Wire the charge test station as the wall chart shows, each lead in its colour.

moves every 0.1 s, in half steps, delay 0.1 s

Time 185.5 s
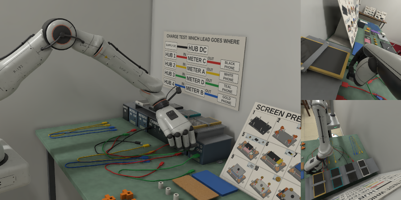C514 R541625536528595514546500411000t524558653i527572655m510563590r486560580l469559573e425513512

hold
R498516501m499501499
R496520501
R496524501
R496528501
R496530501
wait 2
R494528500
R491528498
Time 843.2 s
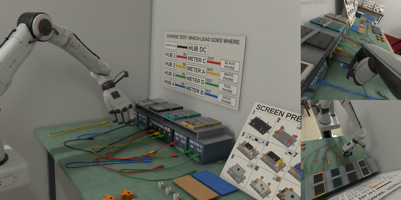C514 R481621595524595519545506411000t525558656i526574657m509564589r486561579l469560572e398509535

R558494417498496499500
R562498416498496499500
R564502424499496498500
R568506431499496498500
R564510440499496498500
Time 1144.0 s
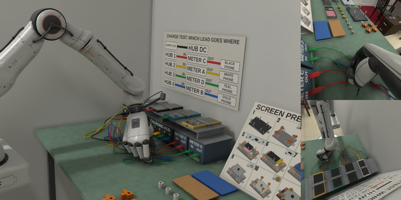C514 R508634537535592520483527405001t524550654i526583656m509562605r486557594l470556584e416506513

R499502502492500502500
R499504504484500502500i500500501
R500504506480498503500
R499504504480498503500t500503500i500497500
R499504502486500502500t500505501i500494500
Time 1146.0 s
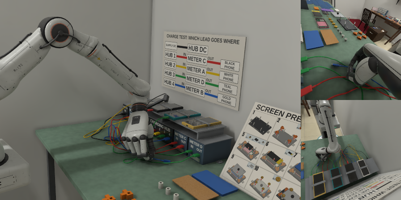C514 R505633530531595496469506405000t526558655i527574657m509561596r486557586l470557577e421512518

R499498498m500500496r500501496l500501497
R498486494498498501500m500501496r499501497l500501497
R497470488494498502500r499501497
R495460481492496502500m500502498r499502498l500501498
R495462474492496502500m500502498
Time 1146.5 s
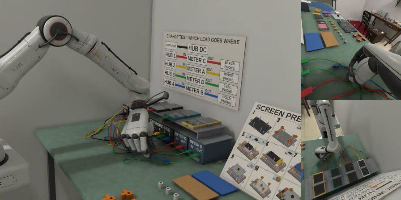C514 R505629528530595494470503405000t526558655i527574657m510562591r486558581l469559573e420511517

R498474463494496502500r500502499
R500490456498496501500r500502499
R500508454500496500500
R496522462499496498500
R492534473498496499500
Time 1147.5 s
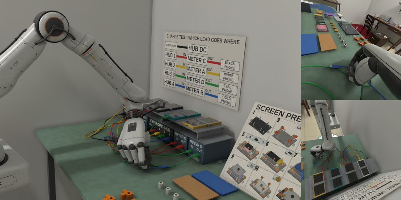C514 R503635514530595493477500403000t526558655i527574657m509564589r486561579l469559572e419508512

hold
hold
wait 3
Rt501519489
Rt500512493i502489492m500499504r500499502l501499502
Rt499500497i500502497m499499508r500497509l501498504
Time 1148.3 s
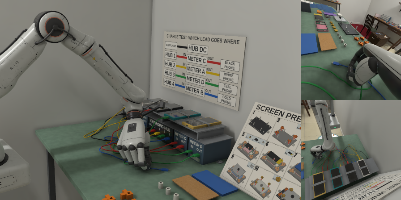C514 R503635514530595493477500403000t526558655i527574657m509564589r486561579l469559572e419508512

Rt498492500i498509499m499498514r500498509l501498507
Rt498491500i498510500m500499512r500498506l500498506
Rt499492501r500500503
Rt500497500i500503500m500500503r500500503l500500502
Rr500500503l501500502
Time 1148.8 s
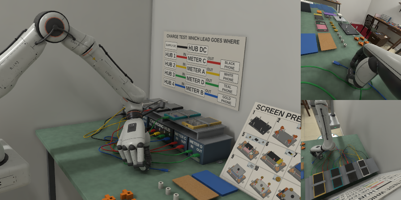C514 R503635514530595493477500403002t524549655i525584657m509562604r486558589l469556580e419508512

R499494498i500499500r500500503l501500502
R502480499t500501500r500500502l501500502
R504468499500496500500r500499502l500500503
R508470500501486504500
R508480498502478506500l501499502
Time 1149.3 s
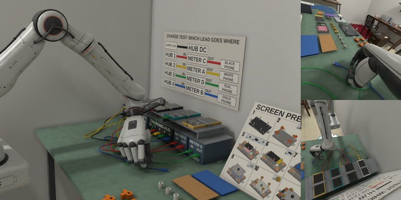C514 R503631514530595494480500402002t524549654i525584657m509562605r486557593l469556584e417505510

R506488498501484504500
hold
hold
hold
R517508495501506502500
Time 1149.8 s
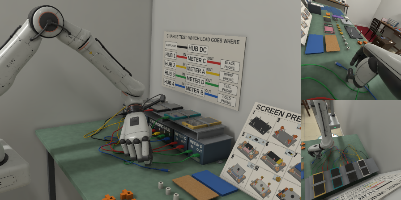C514 R505629514528596497489500401002t524549655i525584657m509562605r486557594l470555585e416504509

R537516492499512502500
R541522491499512502500
R529522494501510502500
R515520496
R503518497
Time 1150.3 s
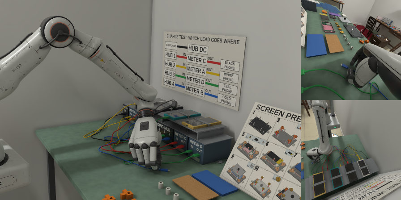C514 R513634513524597494479500402002t524549655i525584657m509562605r486557594l470555585e424512511

hold
R498502501
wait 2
R498500499
Rt500502501i500497500
R499502498t500504500i500495500
hold
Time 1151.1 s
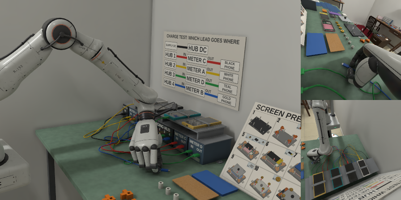C514 R513636513525597495480500402000t524551654i525583657m509561605r486557594l470555585e425513511

Rt500503500i501495500
Rt500503500i501495500
Ri501495500
Rt500503501i500495500
R498500499t499503501i500495500
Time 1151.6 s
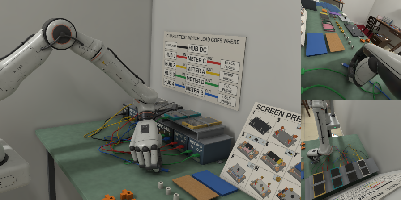C514 R513636513525597495480500402000t525556654i527576657m509561605r486557594l470555585e425513511

Rt499503500i500495499
Rt500504500
Rt500503498i501496497
Rt501510494i502489493m500500497r500501497l500501497
Rt503517491i504483489m500500495r500500496l501500496
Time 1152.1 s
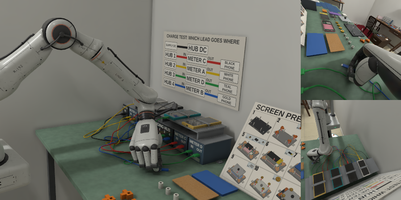C514 R513636513525597495480500402000t525556655i526575657m509561605r486557594l470555585e425513511

Rt503519490i504482488r500500496l501501496
Rm500500495r500500496l501501496
Rm500500496r500500496l501501496
R498500499m500500496r500501496
R498492499m500500496r500501496l500501497
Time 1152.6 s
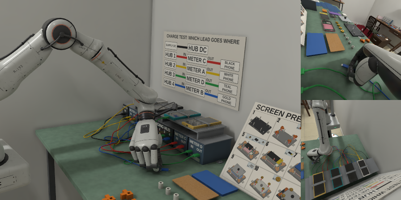C514 R513636513525597495480500402000t525557654i527574657m509562597r486557587l471557578e425513511

R498480499499500498500m500500496r499501496l500501497
R494470500498500492500t502516491i503484490m500500496r499501496l500501497
R490466501497500490500t501512494i502488493m500500496r499501496l500501497
R492478502t501508496i502491495m500501496l500501497
R498492501499500498500i502491495r500502498
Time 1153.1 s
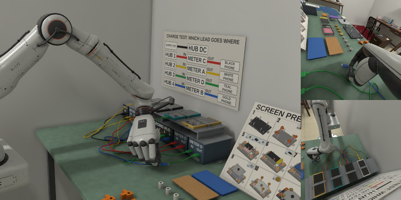C514 R512630513530595494480500402000t524557655i526574657m509562591r486558581l469559573e422509511

Rm500502498l500501499
Rr500502499
R498498499m500501500r499502499
hold
hold
hold
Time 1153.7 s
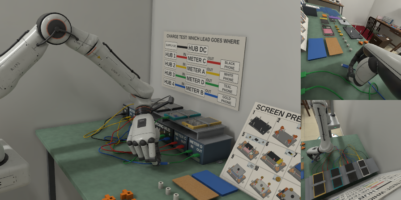C514 R512630513530595493480499402000t525557655i527574658m509564589r485561579l469560572e421509511

hold
hold
hold
hold
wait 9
R501482504500494500500
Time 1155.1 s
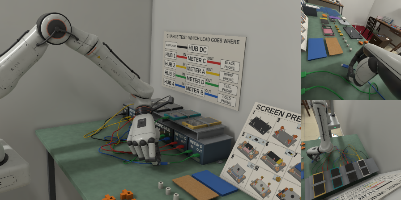C514 R512630513530595493480499402000t525557655i527574658m509564589r485561579l469560572e421509511

R503466510500486500500
R507450517502480499500t501510495i502490494
R508444521500474500500
R509440526500470500500t501512494i502488493
R513442532500468500500t502513493i503486492
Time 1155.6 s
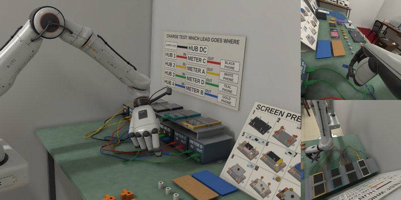C514 R514620517530595498495500400000t525557655i527574658m509564589r485561579l469560572e416503509

R517448537500468500500t502515492i503485490
R517456539500468500500t502517491i504483489
R518462541499468498500t502516491i503484489
R522462542501468498500t502517491i503483489
R531472543502470499500t502515492i503485490
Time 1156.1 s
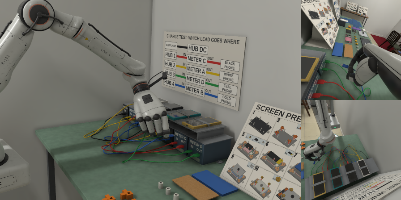C514 R518607528529595507525499403000t525557655i527574657m509564589r485561579l469560572e408498507

R539480541502472499500t501513493i502486492
R539492535502480499500t501512494i502488493
R537498527501486498500t502513493i503486492
R531500520t502516492i503484490
R522500512t502517490i504483488
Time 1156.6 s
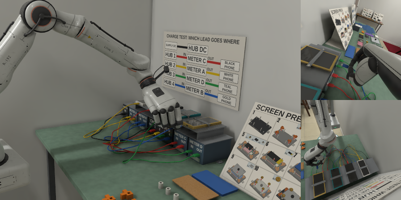C514 R528603539527595514546500411000t525557655i526574658m509564589r485561579l469560572e411500508

R512500507502500499500t502519489i504481487
Rt501515492i502485490
Rt502513493i503487492
Rt501509495i502490494m500500499
hold
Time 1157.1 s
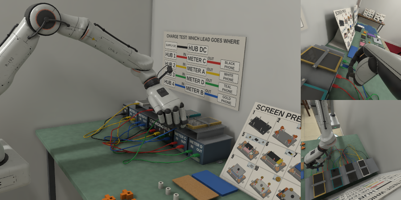C514 R531604541527595515547500412000t525557655i527574658m509564589r485561579l469560572e413502509

Ri502490494
Rm500500501
hold
hold
R501502504507508502500
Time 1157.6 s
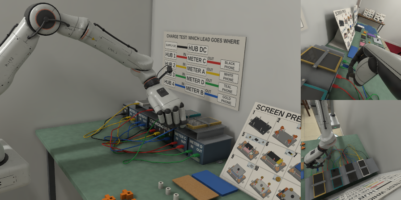C514 R531604541527595515547500412000t525557655i526574658m509564589r485561579l469560572e413502509

R502504508513516503500
R501504504511512501500t501511494i502489493
Rt501512493i502488492
Rt501512494
Rt501510495i502490494
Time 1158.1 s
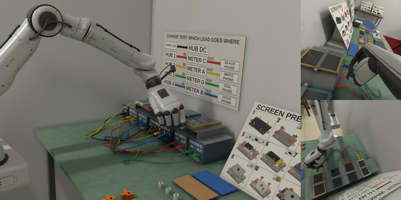C514 R532605542527594519540507408000t525557655i526574658m509564589r485561579l469560572e414503510

hold
R500498500
R501498502
R501498502
R502498501502500501500
R504498499510498507500
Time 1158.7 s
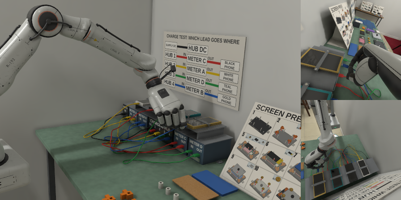C514 R532605543527594519540507409000t525557655i526574658m509564589r485561579l469560572e415503510

R505498495520494513500t501512494i502488493
R505496495517496510500t502513493i503487492
R503494497507498504500t502515492i503485490
Rt502517491i503483489
Rt502518490i503482488
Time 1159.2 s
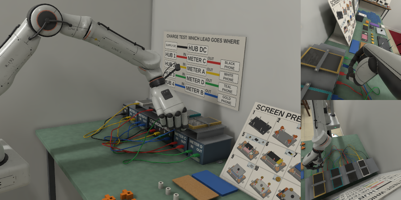C514 R532605543520594529541519411000t525557655i528574658m509564589r485561579l469560572e416503507

Rt501519489i502481487
R502496499501494498500t502519489
R502496499501490498500
R501492498501488498500
R501492498501490498500
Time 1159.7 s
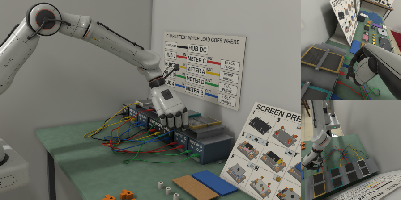C514 R533605543519593531546519413000t525557655i527574658m509564589r485561579l469560572e414501505

R502494499501494498500
hold
hold
hold
R500496500
R500496500502498499500
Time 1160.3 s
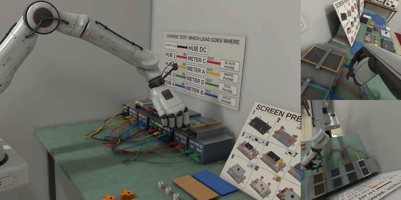C514 R533604542519593532549519415000t525557655i527574658m509564589r485561579l469560572e414501505

R502498499507498502500
R503498497510496507500
R503498497513496509500
R504496499513496509500
R504496501509496504500
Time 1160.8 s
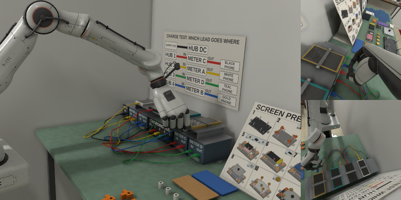C514 R533605542515591538550527418000t525557655i527574658m509564589r485561579l469560572e415501503

R502494501504498501500
hold
hold
R504496499
R504496499498500499500
